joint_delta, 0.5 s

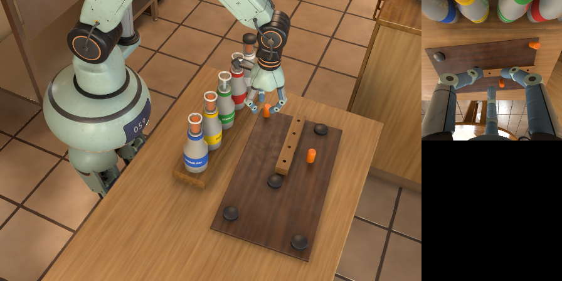R joints -11 22 106 -1 47 -48, 462 92 226, 0 0 -100, 50 87 -1, 38, tips 0 -27 147, 23 14 147, -24 13 147. Torso joints 318. Base. Camera 725 -801 1145, -28 59 -76, 90 44 1

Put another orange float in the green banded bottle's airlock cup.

R489697260503538506501t500499500i500500500m499501500 B500500500
